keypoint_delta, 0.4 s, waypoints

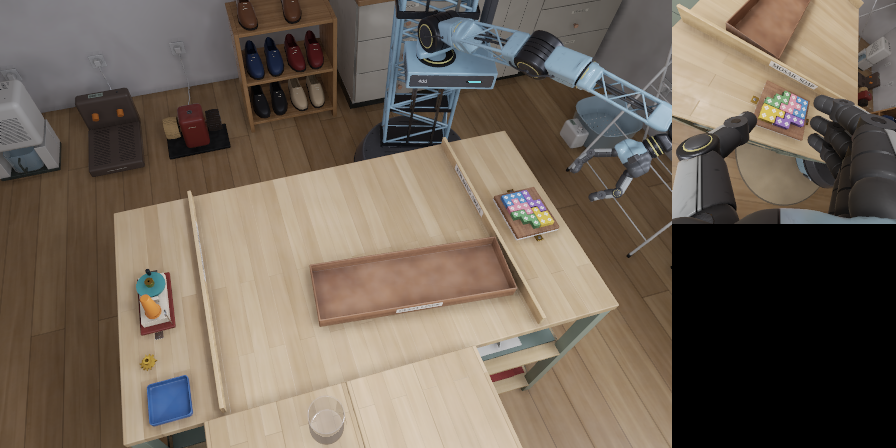R 763 1189 985, -73 68 -10, -46 -37 81, 73, tips 0 -49 176, 30 47 178, 0 47 178, -30 48 178. Base. Camera 2241, 0 82 57, 100 0 0

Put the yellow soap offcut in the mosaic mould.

done
